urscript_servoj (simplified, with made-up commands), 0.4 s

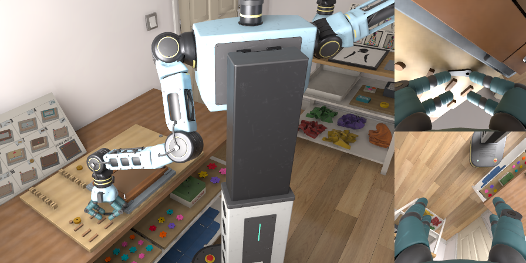R joints 19 115 -13 126 -66 83 118, 340 -370 425, 0 0 -100, 0 100 0, 112, tips 19 -66 131, 19 66 131, -19 66 131, -19 -66 131. L joints -36 -9 62 100 14 -80 15, -28 499 19, -25 6 -97, -22 -98 0, 26, tips 19 21 109, 19 -22 109, -19 -19 108, -19 19 108. Torso joints 830. Base. Camera -881 272 904, 83 -10 -55, -14 -99 -4
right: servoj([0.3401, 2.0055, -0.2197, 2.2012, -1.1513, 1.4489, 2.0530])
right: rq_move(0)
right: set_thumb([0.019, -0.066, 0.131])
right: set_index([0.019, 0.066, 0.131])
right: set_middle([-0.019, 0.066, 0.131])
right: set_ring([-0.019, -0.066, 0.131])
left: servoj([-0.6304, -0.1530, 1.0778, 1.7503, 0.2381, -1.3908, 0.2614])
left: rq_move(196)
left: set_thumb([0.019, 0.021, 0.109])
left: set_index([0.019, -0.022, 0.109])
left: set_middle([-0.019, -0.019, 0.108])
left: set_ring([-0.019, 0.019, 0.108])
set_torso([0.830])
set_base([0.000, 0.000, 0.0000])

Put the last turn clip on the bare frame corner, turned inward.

left: servoj([-0.6901, -0.1836, 1.1022, 1.9303, 0.2792, -1.5091, 0.2384])
left: rq_move(230)
left: set_thumb([0.019, 0.018, 0.107])
left: set_index([0.019, -0.018, 0.108])
set_base([0.000, 0.000, -0.0001])
